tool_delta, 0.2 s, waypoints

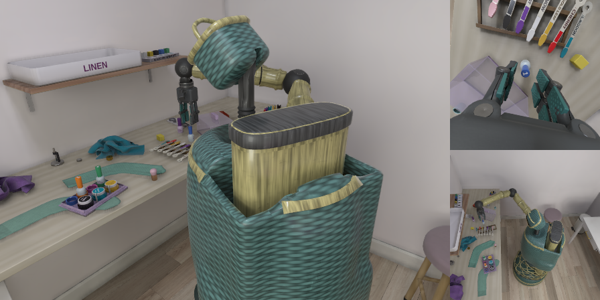R -182 489 1425, 0 100 0, -87 0 50, 40. Base. Camera 597, -2 42 91, 100 4 0

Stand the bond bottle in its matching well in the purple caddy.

R501500515 B500500500
